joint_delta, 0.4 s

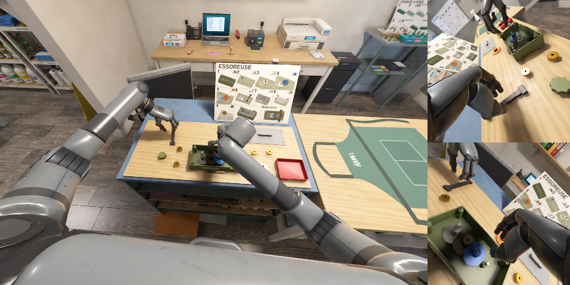R joints 22 18 -46 111 5 -82 40, 519 8 110, 0 0 -100, 96 30 0, 31, tips 16 23 123, 26 71 125, 6 70 124, -13 40 65. L joints 37 46 -27 71 90 -78 -69, 612 286 71, 0 0 -100, -18 98 0, 25, tips 17 -26 124, 25 -68 124, 6 -67 125, -13 -40 67. Torso joints 747. Base. Head 6 53. Camera 123 8 643, 60 6 -80, 10 -99 0

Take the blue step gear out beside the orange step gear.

R454500456503449526527501t500500500i500500500m500501500r500500502 L500500500500500500500501t500500500i500500500m500500500r500500499 B500500500
